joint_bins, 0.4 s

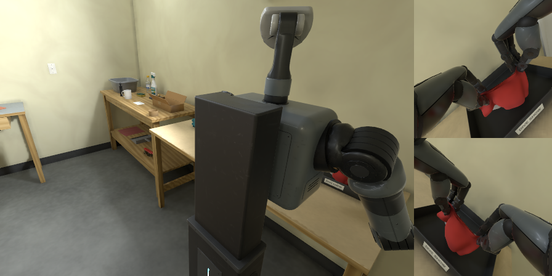R joints 23 23 -26 100 16 -58 27, 660 -110 934, 22 16 -96, 94 22 26, 0, tips 16 33 123, 23 47 124, 6 45 124, -13 47 121. L joints 45 33 -59 92 14 -51 62, 665 -2 924, 23 -15 -96, -94 24 -26, 0, tips 17 -38 125, 24 -53 126, 6 -53 126, -13 -48 121. Torso joints 691. Base. Camera -461 -309 1448, 61 69 -40, 76 -65 2

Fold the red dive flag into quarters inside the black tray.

132 134 133 153 142 92 129 0 128 128 128 128 128 128 128 128 128 128 128 128 134 140 133 158 152 100 123 0 128 128 128 128 128 128 128 128 128 128 128 128 128 128 128 128
